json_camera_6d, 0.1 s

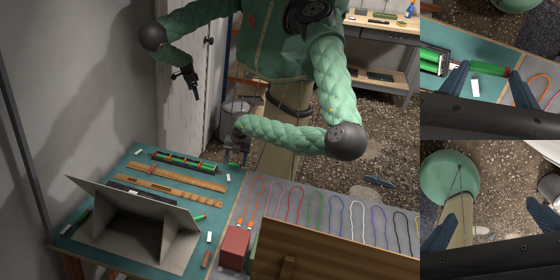R -94 -270 2002, 19 71 68, -36 -59 72, 110. L 113 97 1547, -6 82 57, 97 17 -15, 64. Base. Camera 1004, 6 -82 -57
{"right": {"position": [-0.094, -0.270, 2.002], "rotation": [-0.913, 0.380, -0.149, -0.363, -0.590, 0.721], "gripper": 0.110}, "left": {"position": [0.113, 0.097, 1.547], "rotation": [0.216, -0.547, 0.809, 0.975, 0.171, -0.145], "gripper": 0.064}, "base": [0.000, 0.000, 0.000]}

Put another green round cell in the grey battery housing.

{"right": {"position": [-0.094, -0.270, 2.002], "rotation": [-0.913, 0.380, -0.149, -0.363, -0.590, 0.721], "gripper": 0.110}, "left": {"position": [0.095, 0.080, 1.540], "rotation": [-0.059, -0.570, 0.820, 0.997, 0.014, 0.081], "gripper": 0.054}, "base": [0.000, 0.000, 0.000]}
